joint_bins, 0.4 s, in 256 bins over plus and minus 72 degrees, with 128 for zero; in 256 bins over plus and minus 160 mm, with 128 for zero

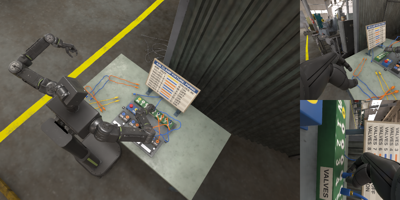R joints 55 45 -105 89 -19 -57 65, 553 -277 66, 44 -57 -69, 86 50 13, 0, tips 7 31 103, 13 49 105, 5 38 52, -9 36 47, -18 35 43. L joints 108 106 -100 104 127 -70 -9, 372 421 397, -14 -55 -82, -97 25 0, 14, tips 12 -21 104, 13 -58 105, 5 -36 62, -9 -34 55, -18 -33 50. Torso joints 928. Base. Camera -66 -526 1652, 38 19 -90, 62 -78 10

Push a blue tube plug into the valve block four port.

128 128 128 128 128 128 128 0 126 128 128 127 128 129 128 128 128 128 128 128 128 128 128 128 128 128 128 128 128 128 43 128 128 128 128 128 128 128 128 128 128 128 128 128 128 128 128 128 128 128
